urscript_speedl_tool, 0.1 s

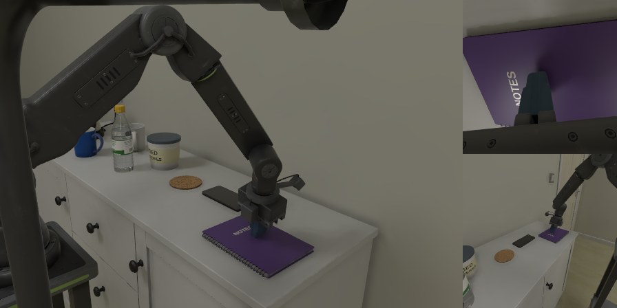R 74 435 762, -1 96 27, 70 19 -69, 0. Camera 464, 1 32 95, 100 -3 0

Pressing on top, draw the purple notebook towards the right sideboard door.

speedl(in_tool([-0.098, 0.007, -0.010, 0.00, 0.00, 0.00]), a=5)
rq_move(255)
